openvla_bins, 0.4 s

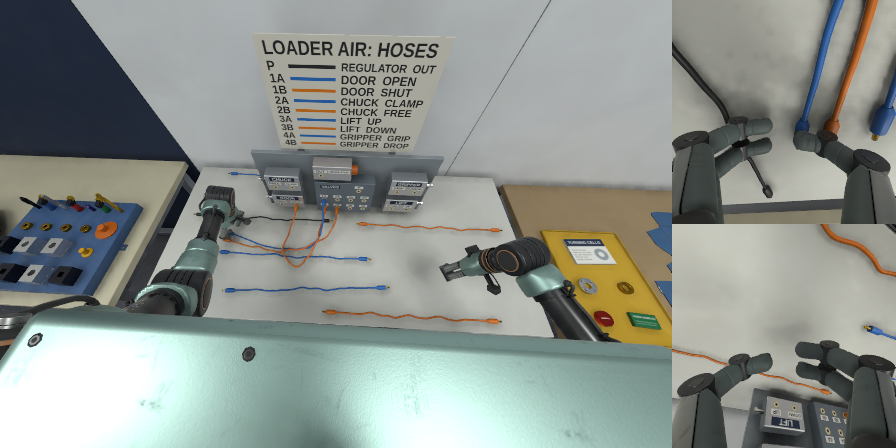R 358 132 688, -11 28 95, -90 37 -21, 22, tips 0 -20 129, 12 19 130, -12 19 130. L -409 19 889, -24 43 87, -29 83 -48, 19, tips 0 17 126, 12 -19 130, -12 -19 131. Base. Camera 788, 0 -50 -86

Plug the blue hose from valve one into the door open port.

128 128 128 128 128 128 45 128 128 128 128 128 128 128 128 128 128 126 126 128 128 128 55 128 130 130 128 128 128 128 128 128 128 128 128
